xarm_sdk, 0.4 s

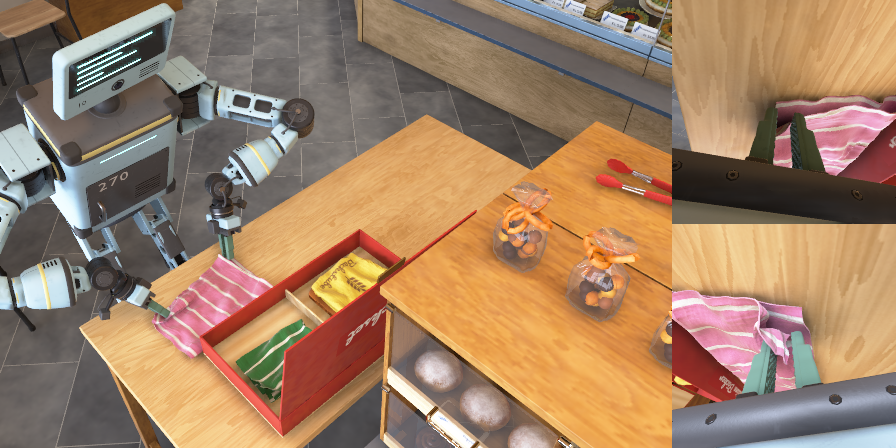R 413 -136 25, 36 45 -82, -89 -10 -44, 17. L 363 121 28, 36 -25 -90, 93 5 36, 16. Base. Camera 1583 -533 1433, -54 48 -69, 68 73 -2
right.set_servo_cartesian([413.4, -136.4, 24.6, -151.6, 21.5, -72.4])
right.set_gripper_position(135)
left.set_servo_cartesian([362.8, 121.0, 27.5, 158.3, 14.9, 87.5])
left.set_gripper_position(123)
base.move(0.0, 0.0, 0.0)

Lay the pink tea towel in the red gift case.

right.set_servo_cartesian([392.8, -148.0, 32.9, -150.2, 20.0, -69.5])
left.set_servo_cartesian([343.6, 126.5, 39.4, 159.0, 13.8, 90.7])
